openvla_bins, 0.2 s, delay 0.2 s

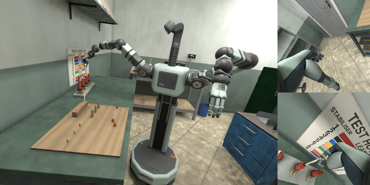R -524 -262 1223, -13 94 33, -98 -18 13, 0, tips 13 32 104, 14 47 105, 5 37 57, -8 34 51. L 307 72 535, -11 93 34, 41 -27 87, 81, tips 13 10 103, 18 -89 104, 3 -89 105, -11 -90 102. Base. Camera 455, 11 -93 -34

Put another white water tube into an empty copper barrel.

127 136 131 128 128 128 0 128 128 128 128 128 128 128 128 128 128 128 128 128 128 128 128 128 128 255 128 128 128 128 128 128 128 128 128 128 128 128 128 128 128
